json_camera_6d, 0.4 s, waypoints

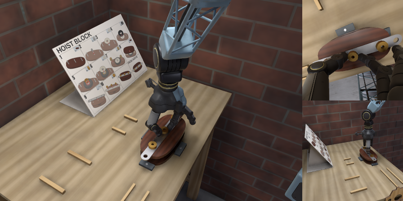R 46 94 860, -2 77 63, 81 -35 46, 24, tips 0 -24 176, 30 104 172, 0 23 179, -30 103 172. Camera 688, 2 -78 -63
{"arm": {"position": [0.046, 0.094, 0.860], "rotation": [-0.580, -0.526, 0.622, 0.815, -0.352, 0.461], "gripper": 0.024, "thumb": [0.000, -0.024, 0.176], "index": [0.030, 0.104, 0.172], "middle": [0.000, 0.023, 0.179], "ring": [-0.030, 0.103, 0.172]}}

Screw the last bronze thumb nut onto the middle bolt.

{"arm": {"position": [0.045, 0.094, 0.860], "rotation": [0.105, -0.630, 0.770, 0.994, 0.080, -0.071], "gripper": 0.009, "thumb": [0.000, -0.021, 0.174], "index": [0.030, 0.104, 0.172], "middle": [0.000, 0.015, 0.176], "ring": [-0.030, 0.104, 0.172]}}
